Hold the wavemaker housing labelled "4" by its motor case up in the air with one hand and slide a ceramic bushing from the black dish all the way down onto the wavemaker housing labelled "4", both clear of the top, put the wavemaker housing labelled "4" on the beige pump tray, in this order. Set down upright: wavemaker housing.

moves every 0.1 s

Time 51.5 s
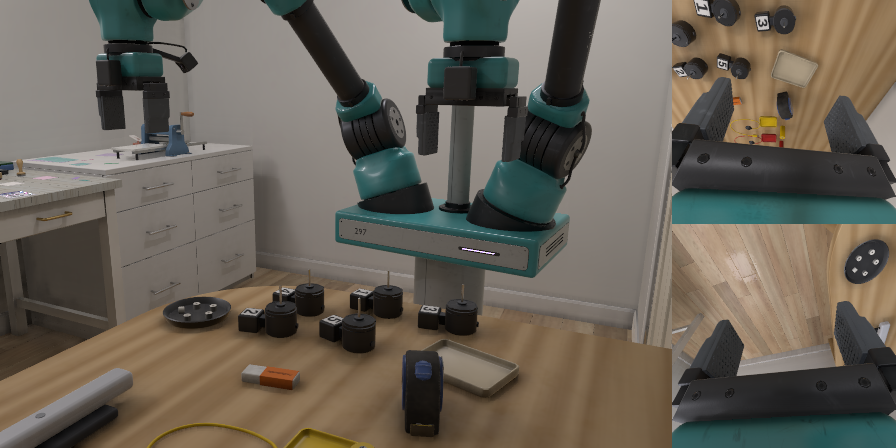C514 R422517474500600500583500444094 L540521423501600501583500445094

R500500500500500500460 L500500500500500500466
R501502499500501499460 L498502501501498500500
R501504497501503497460 L495504503503496500500
R503510495502507494460 L488510505506492501500
R505516491503512490460 L482516508509486501500
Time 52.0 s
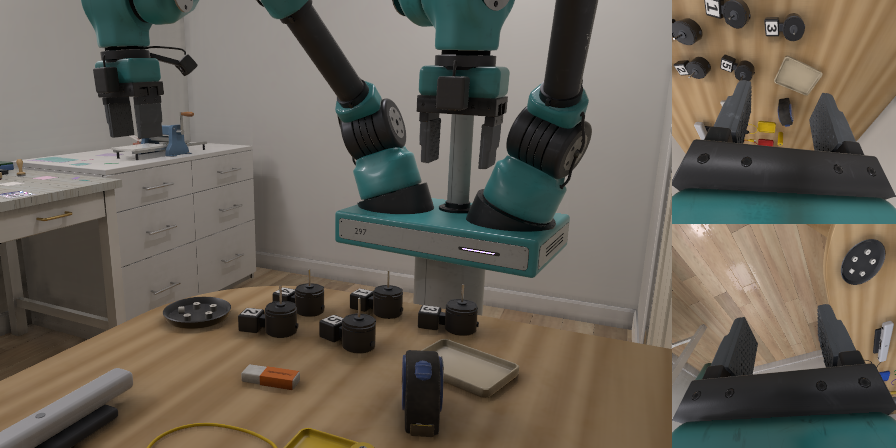C514 R423520473507600502578496437058 L537524425500600507588504453060

R507521488504516487460 L476520511512482501500
R508524486505519485462 L471523514514479501500
R508527484505520483500 L469525515515477501500
R509528483505521482500 L468526515516476502500
R509527483505521482500 L468526514515476502500
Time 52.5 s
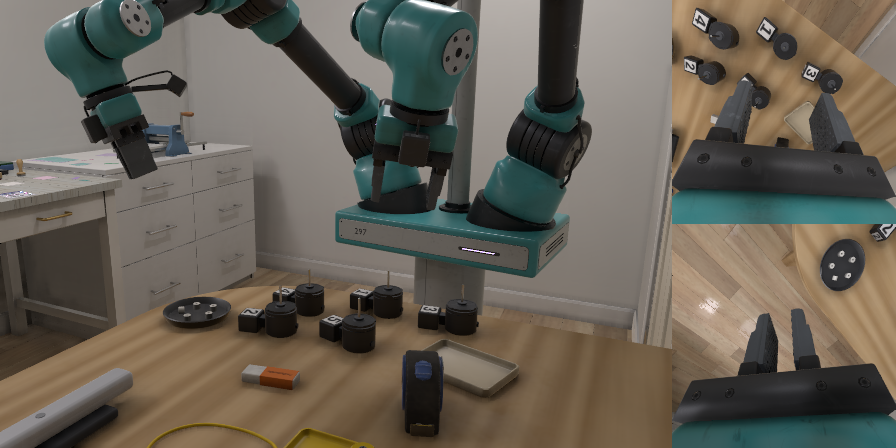C514 R428534464538593502546483413016 L521537433489594532599512496060

R508526483505521483500 L469524513515477502500
R508526483504521483500 L469524513515478502500
R508525483504520483500 L469524513515477502500
R508525483505520483500 L468525513516476502500
R508526482505521482500 L467525512516476502500
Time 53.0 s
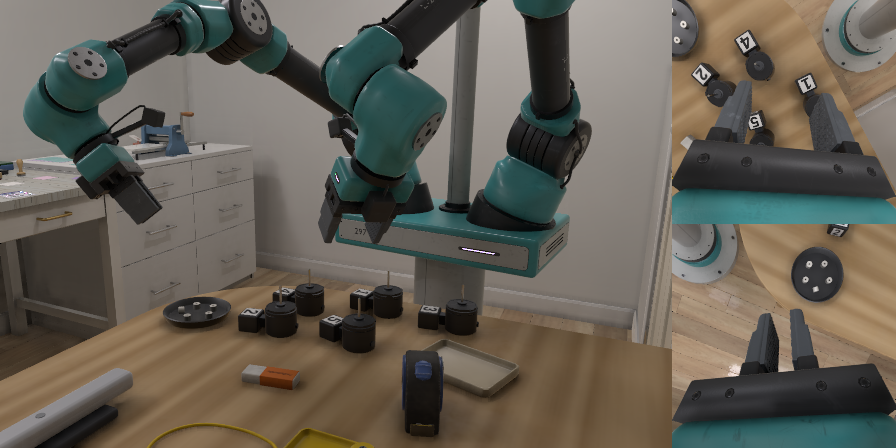C514 R432548454564576490503484401016 L503551440469582548590509542060

R507526481505522482500 L469524511514478502500
R506525482505521483500 L474520509512480502500
R506523483504519485500 L481515507510485501500
R505521485503517486500 L487510504507490501500
R504515489502513489500 L494504502503495501500
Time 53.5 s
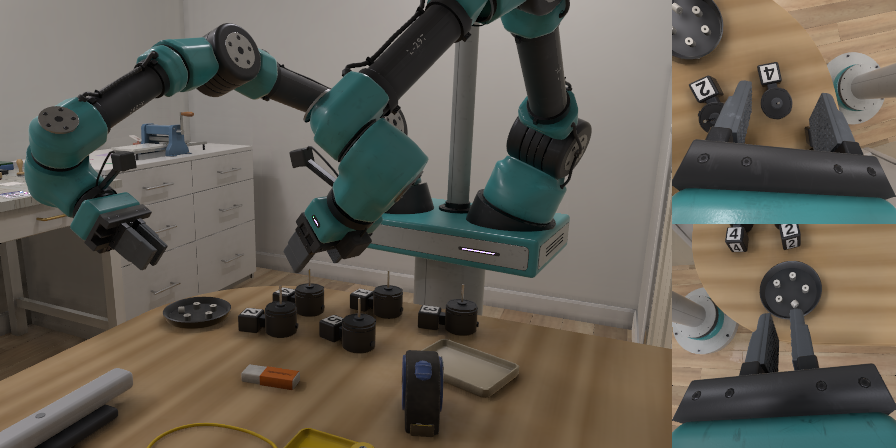C514 R435561445577556470466497406016 L492560445454572552574500567060

R502509493502508493500 L498501500
R501505497501504497500
R500502499500502499500 L500500500
R500500500
hold
hold
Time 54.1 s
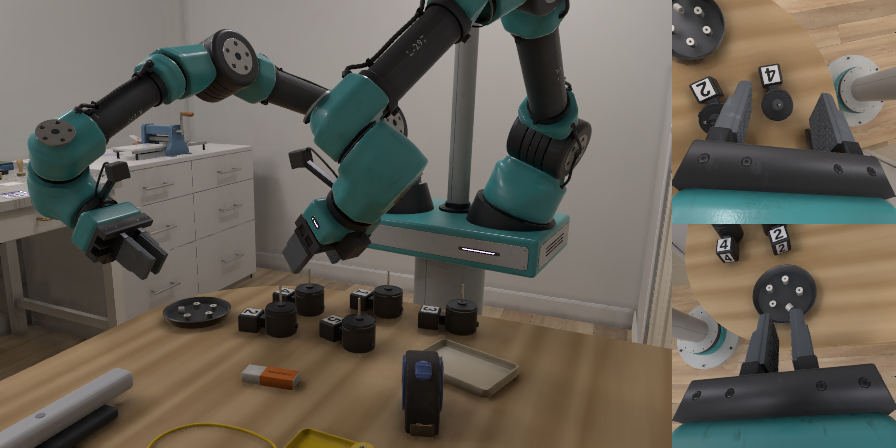C514 R436562444578553466460500408016 L491560445453572551574500567060

R504501498500499500500 L500501500500498500500
R509502496500498500500 L500503499500494500500
R519504492500495500500 L500506499500488500500
R528506488500493500500 L500508499500482500500
R534508485500492500500 L501510498500482500500
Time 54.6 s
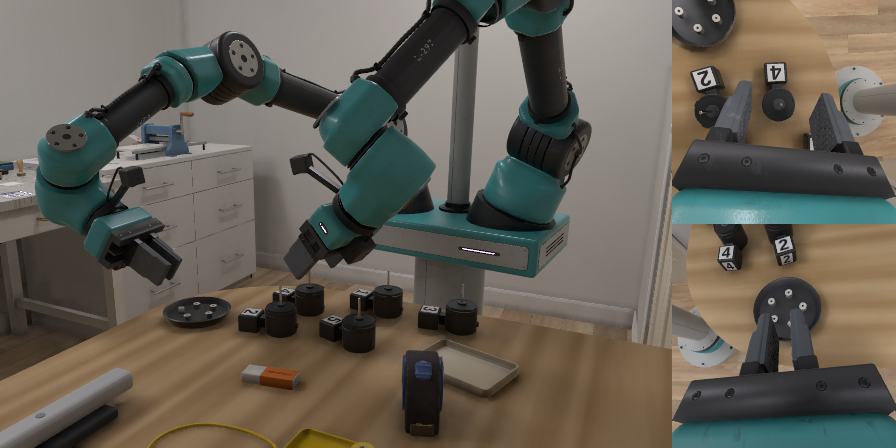C514 R444564440580553471466500406016 L491562444445572543561500579060

R535509485500492500500 L501512498500485500500
R529510487500493500500 L501511499500490500500
R522510490500495500500 L501509500500495500500
R515509494 L500505500
R508507498
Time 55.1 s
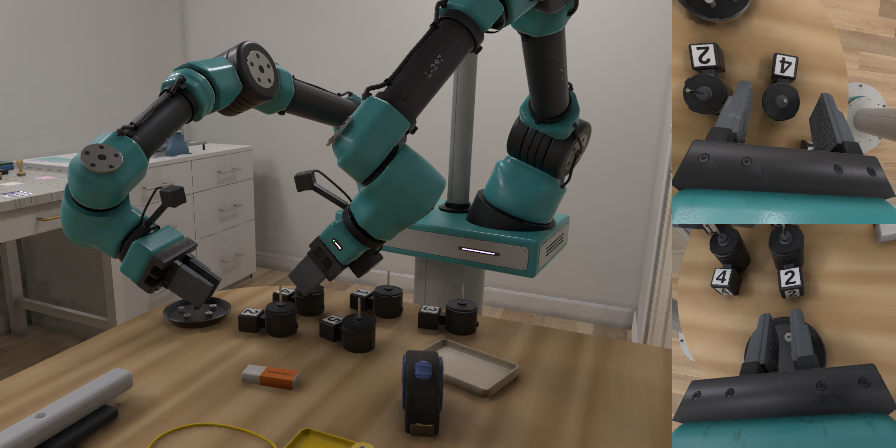C514 R457569434583553480477500403016 L492567444439572533548500588060

R503504499
hold
R500500500
hold
hold
R500501500 L500502500
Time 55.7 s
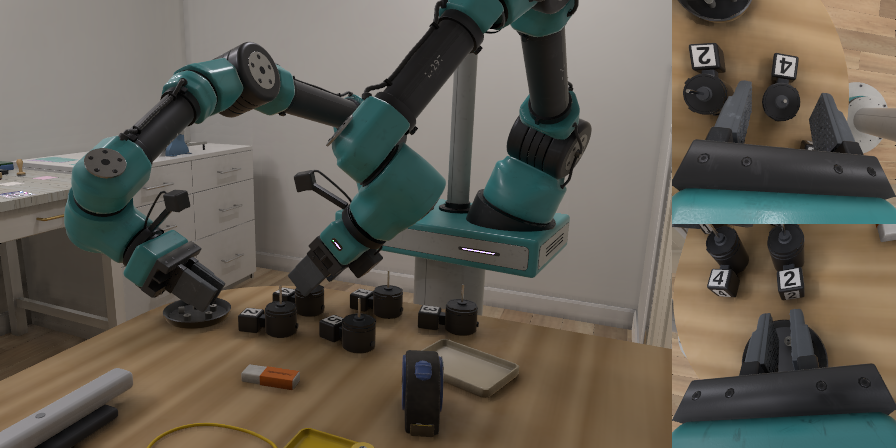C514 R458570434583553480476500403016 L492567444439572533548500588060

R501503500 L499504500
R501504500 L499505500
R500504500 L500506500
R500504500 L500506499
R500504500 L500506500
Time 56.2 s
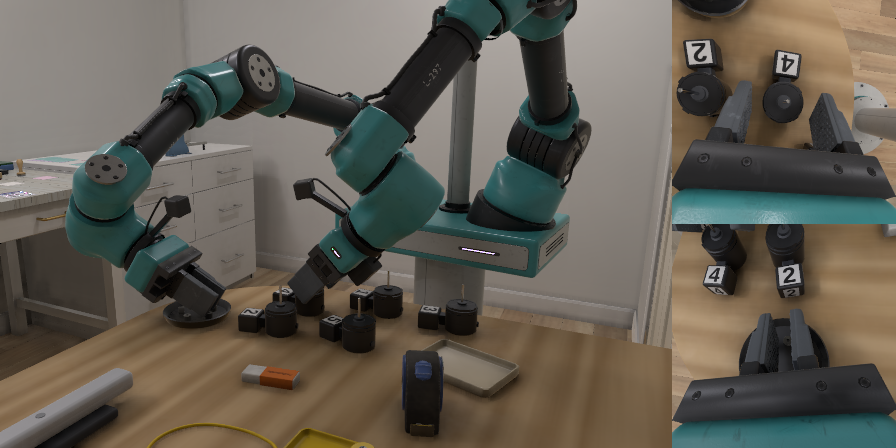C514 R459572434583553480476500403016 L491570444439572533548500588060

R500503500 L500505500
R500502500 L500505500
R500502500 L500506500
R500503500 L500506500
L500505500
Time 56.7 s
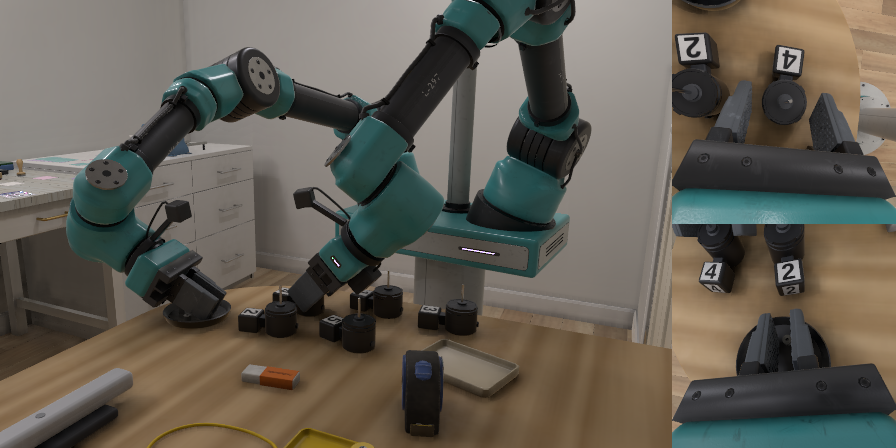C514 R459574434583553480476500403016 L491573444439572533548500588060

R500502500
R500502500
R500500500
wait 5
R500500500500500500484 L500500500500500500460
L500500500500500500460
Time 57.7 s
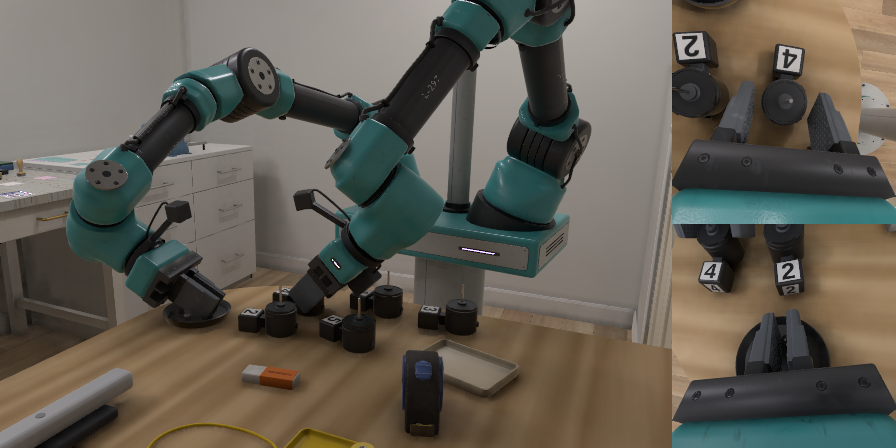C514 R459574434583553480476500403009 L491573444439572533548500588051

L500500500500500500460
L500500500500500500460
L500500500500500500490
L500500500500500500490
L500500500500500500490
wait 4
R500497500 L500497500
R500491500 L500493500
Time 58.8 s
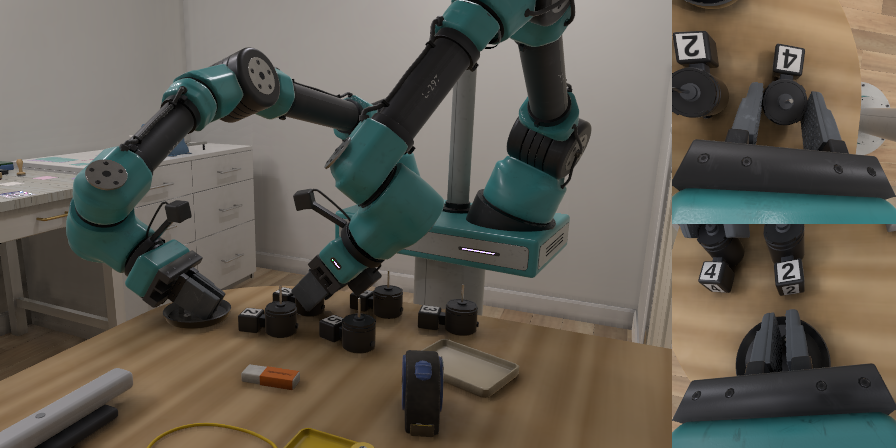C514 R459574434583553480476500403009 L491573444439572533548500588041

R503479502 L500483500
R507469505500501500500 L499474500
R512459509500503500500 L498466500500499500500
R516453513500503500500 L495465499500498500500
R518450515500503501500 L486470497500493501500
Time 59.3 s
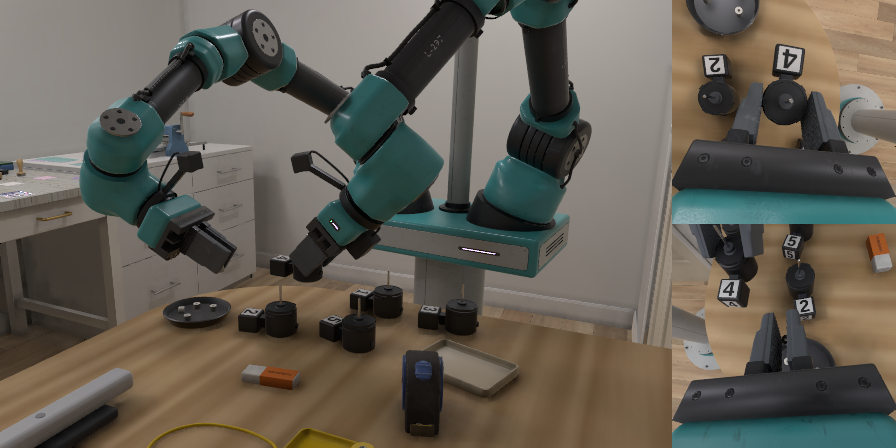C514 R464555438582553477473500404010 L490559444439572532546500589041

R519452513500504500500 L477478495500489501500
R519460510500503500500 L478487496500490500500
R518471506500502500500 L484494497500492500500
R518484501 L492498498
R517494497
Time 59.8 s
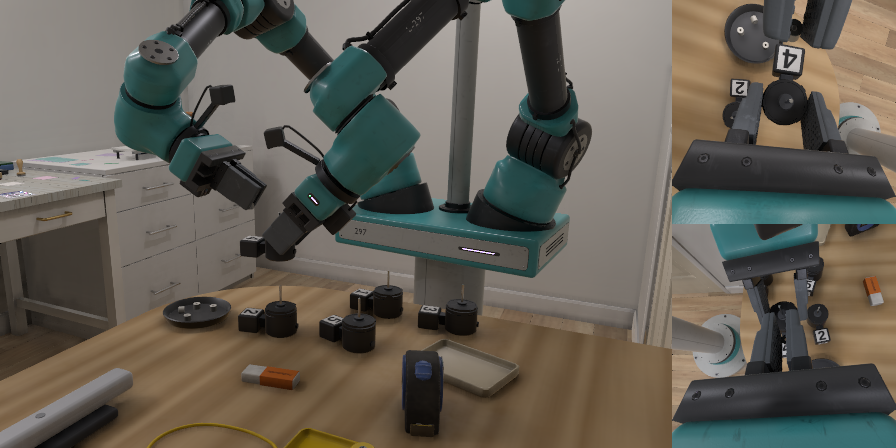C514 R474536442580553473468500405009 L481552442434572522532500595041

R514500496
R507501497 L500499500
R503500498
hold
hold
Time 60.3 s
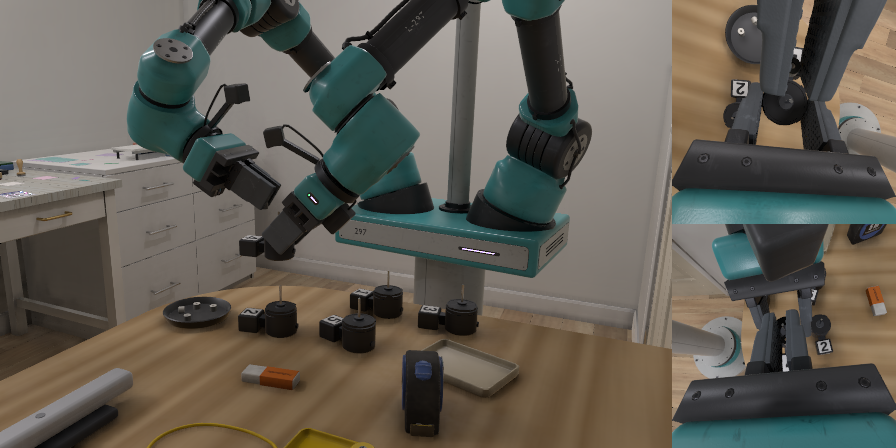C514 R478536441580553473468500405009 L481552442434572522532500595041

R502500500
R505500500
R509500499
R511500498
R509500499
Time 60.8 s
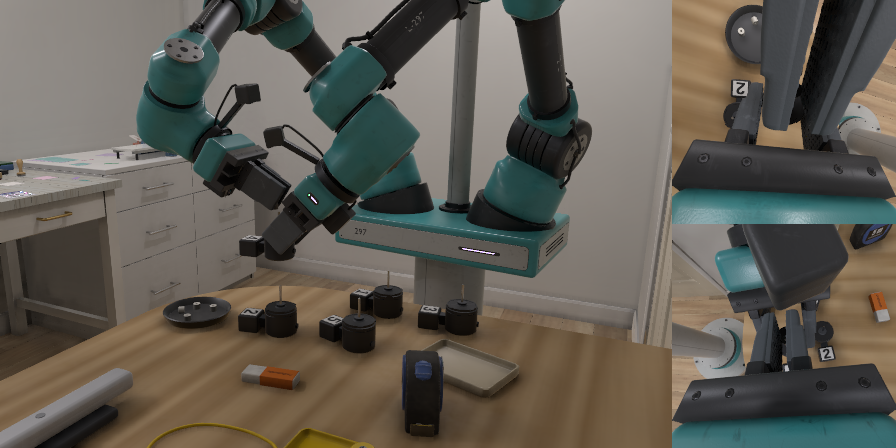C514 R482536440580553473468500405009 L481552442434572522532500595041

R505500500
R503501500 L500500500
R501502499
R500503500
R500503500
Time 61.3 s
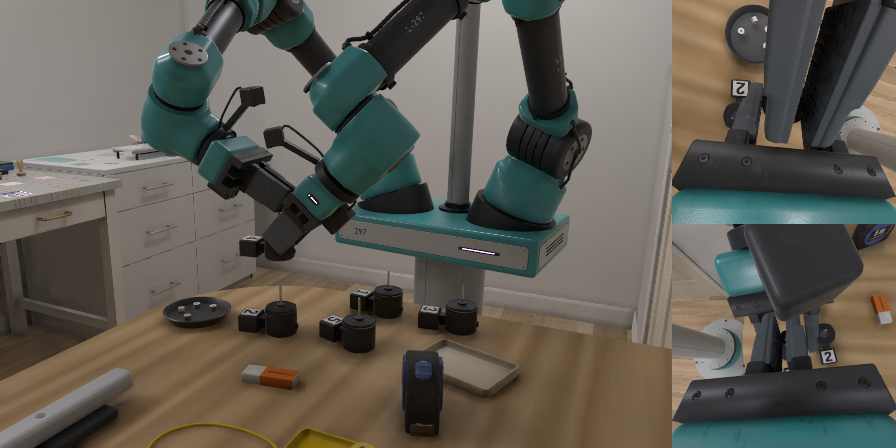C514 R483537440580553473468500405009 L481552442434572522532500595041

R500502500
R499502500
hold
R500501500
hold
hold
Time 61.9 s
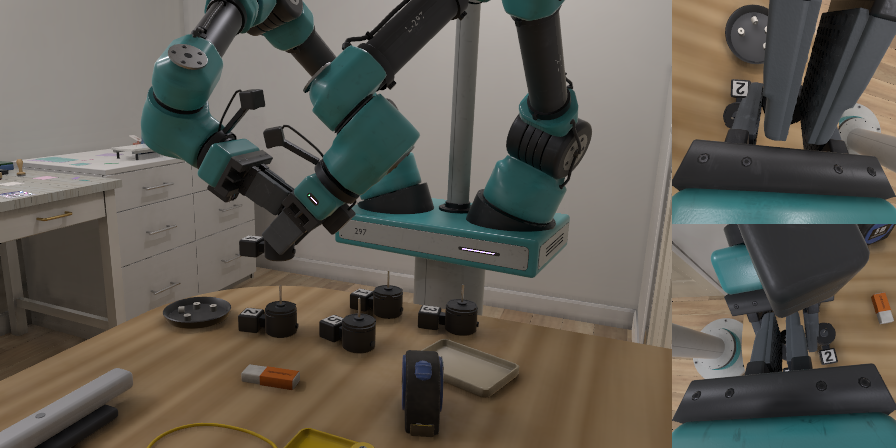C514 R483538440580553473468500405009 L481552442434572522532500595041

R500502500
R500505500
R500507500
R500508500
R500508500
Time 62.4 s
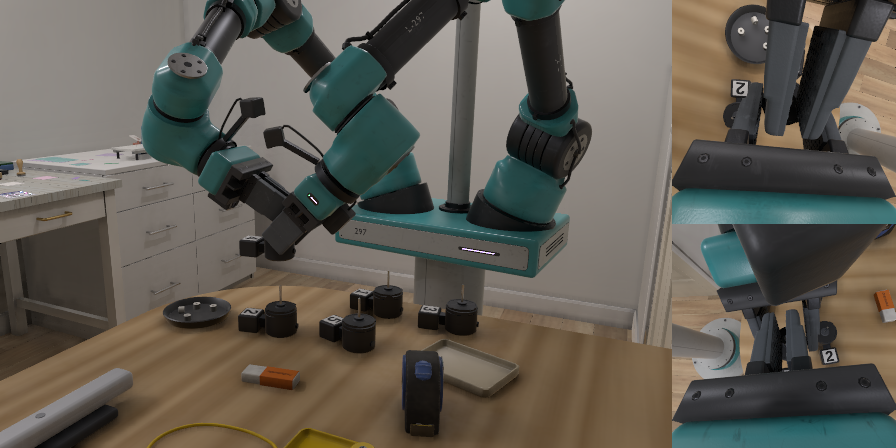C514 R483541440580553473468500405009 L481552442434572522532500595041

R500507500
R500506500
R500504500
R500503500
R500502500
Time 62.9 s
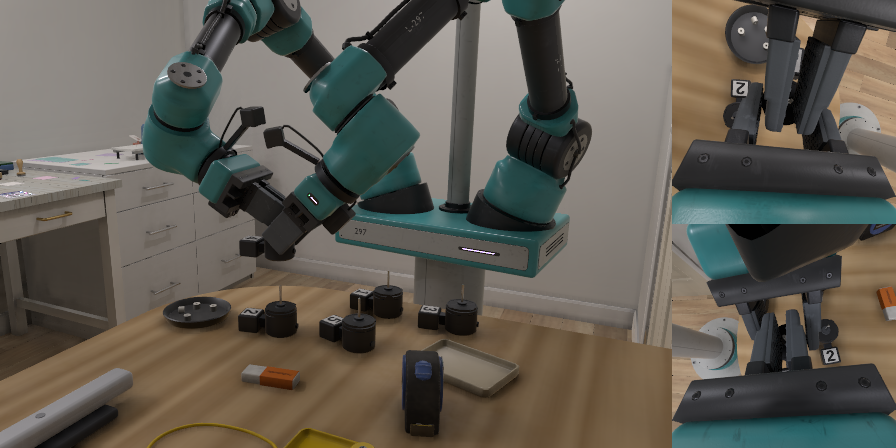C514 R483544440580553473468500405009 L481552442434572522532500595041

hold
hold
R500500500500500500510
R500500500500500500507
hold
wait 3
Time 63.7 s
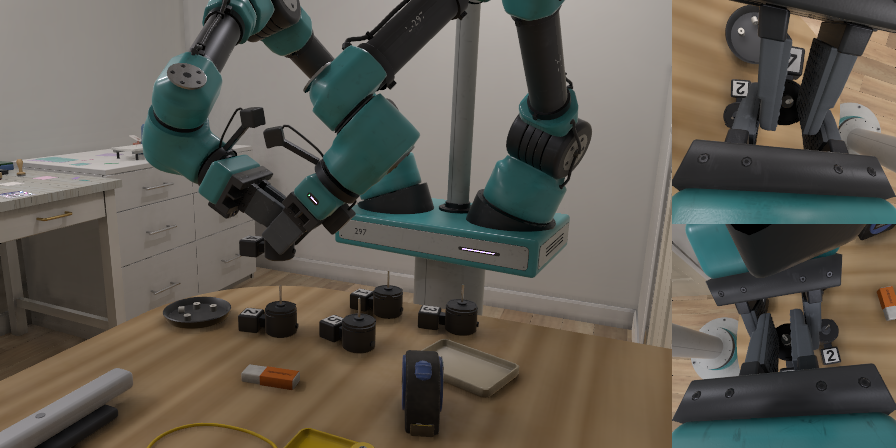C514 R483544440580553473468500405016 L481552442434572522532500595041

R497499501
R492497503
R484493505 L502500498
R476489508500500500534 L507500495
R467486511 L518499487
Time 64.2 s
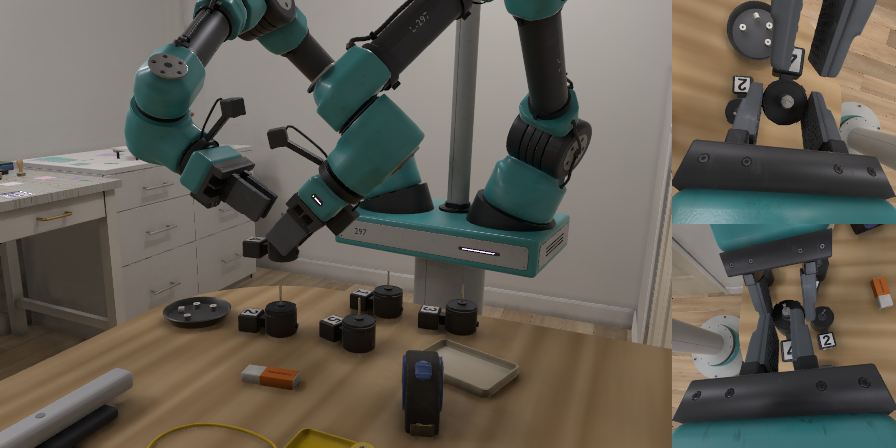C514 R474540443580553473468500405020 L483552440434572523533500595041

R462485513 L531499479
R468487510 L541499472
R478491507 L545500468
R489496503 L548500466
L549499466
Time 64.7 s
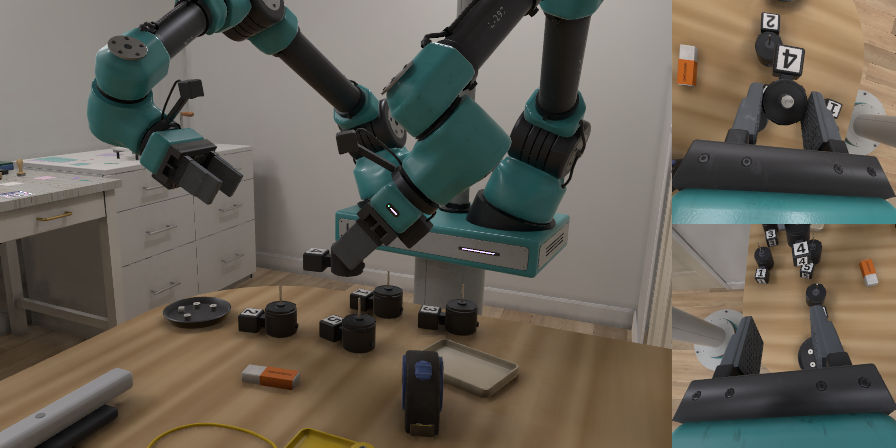C514 R462535447580553473468500405050 L507552424434572523532500595041

R501500500 L548499466
L547500466500501500500
L547500467
R500500500 L548500467
L543502470
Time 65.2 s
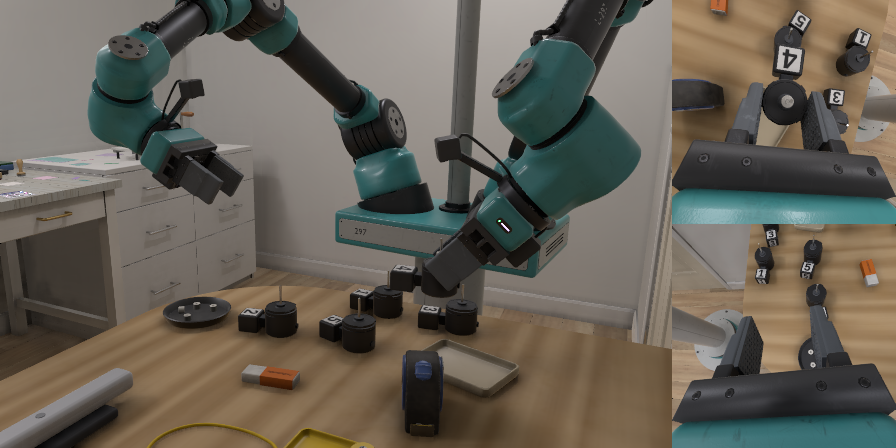C514 R462535447580553473468500405050 L533552405434572523533500594041

L536507475
L522515485
L510522493
L502526498
L500527499
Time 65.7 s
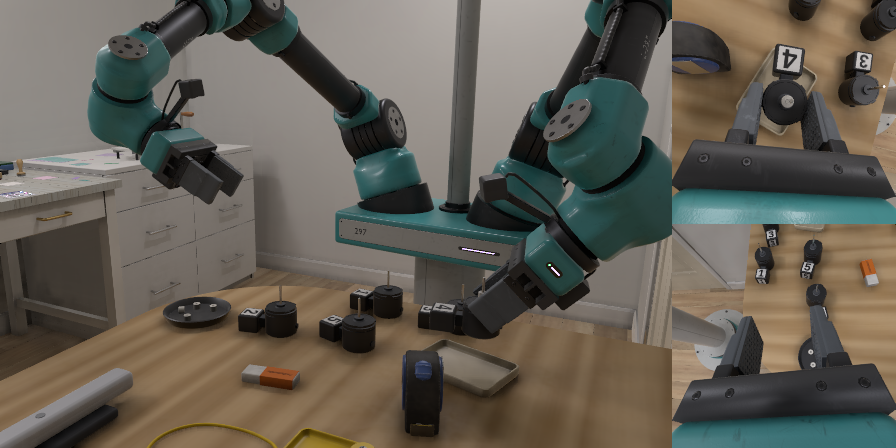C514 R462535447580553473468500405050 L541562399434572523533500594041

L500522500
L500515500
L500506500
hold
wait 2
L500500500
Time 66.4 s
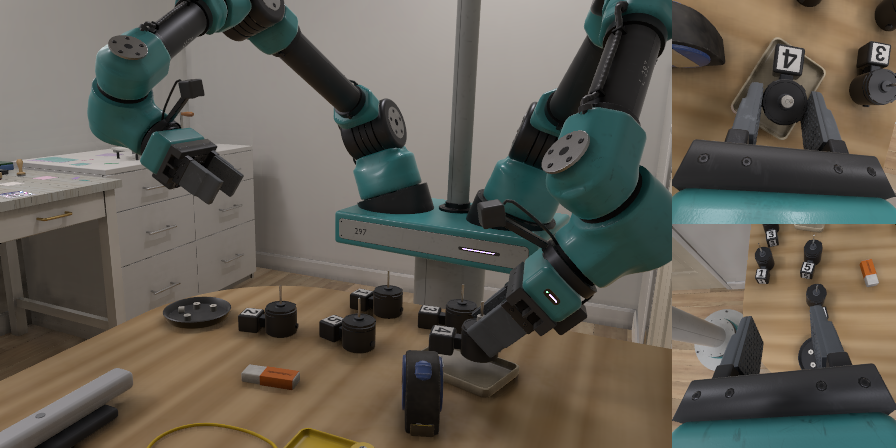C514 R462535447580553473468500405050 L541568399434572523533500594041

L500502499
L500503498
L500502498
L500502499
L500504500
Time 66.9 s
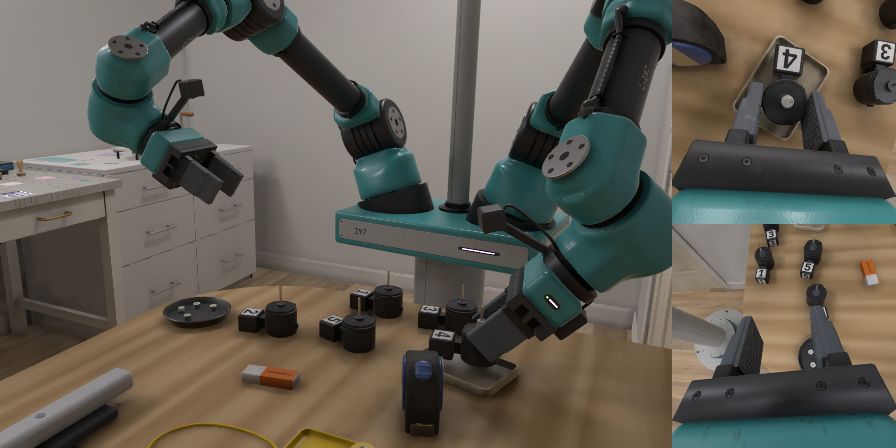C514 R462535447580553473468500405050 L541569399434572523533500594041

L500505500
L501505500
L501505500
L500504500
L500503500
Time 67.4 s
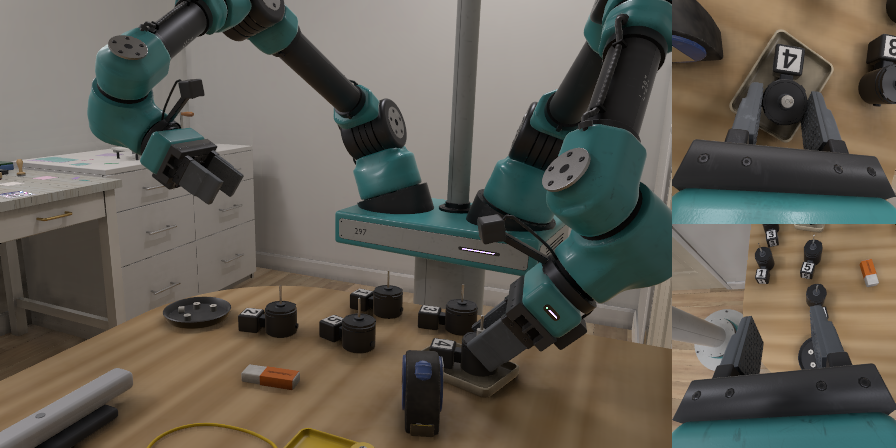C514 R462535447580553473468500405050 L541572399434572523533500594041

L500502500
L500502500
L500500500
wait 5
L500500500500500500511
hold
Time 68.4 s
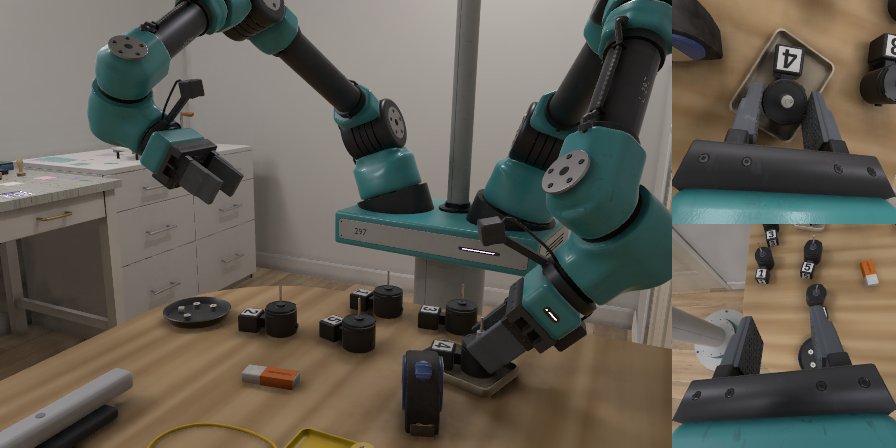C514 R462535447580553473468500405050 L541572398434572523533500594046

hold
hold
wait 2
L500494500
L500485500
L501474500
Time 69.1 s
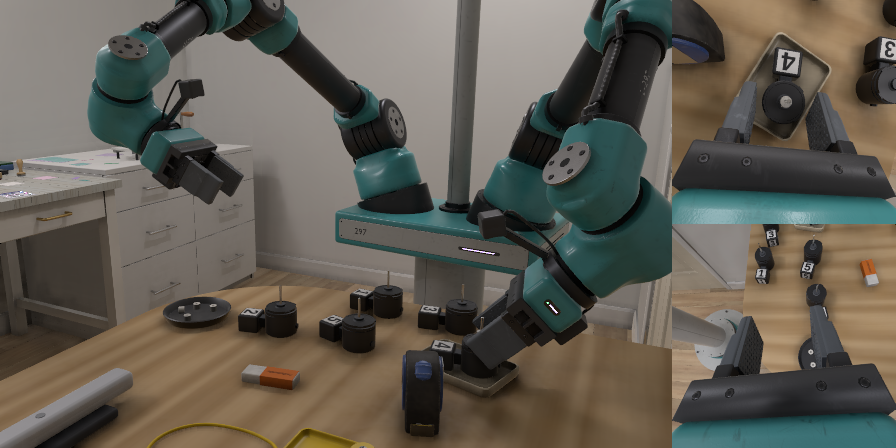C514 R462535447580553473468500405050 L541569398434572523533500594052

L504465499
L509458497
L512457495
L511466496
L508477498
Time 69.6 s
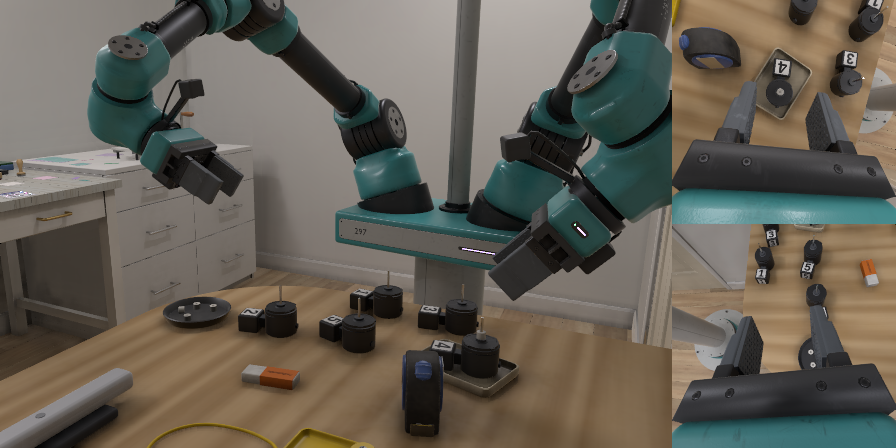C514 R462535447580553473468500405050 L546549397434572523533500594052

L505489499
L502496499
hold
hold
hold
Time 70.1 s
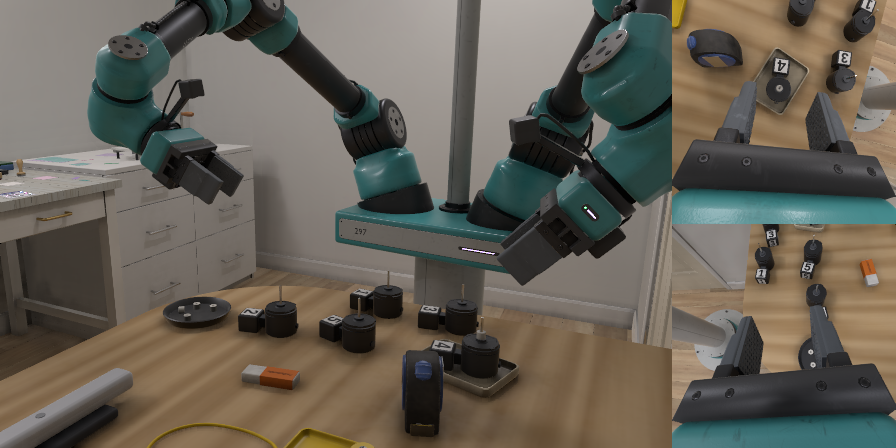C514 R462535447580553473468500405050 L547546396434572523533500594052

hold
hold
hold
hold
hold
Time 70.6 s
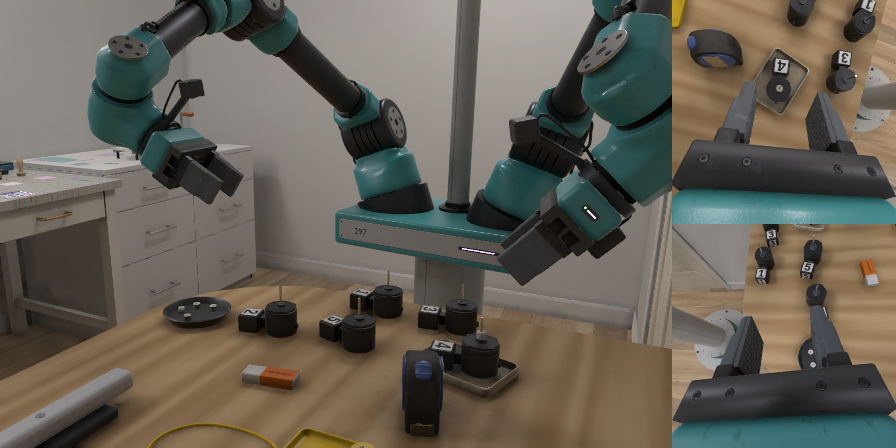C514 R462535447580553473468500405050 L547546396434572523533500594052

done
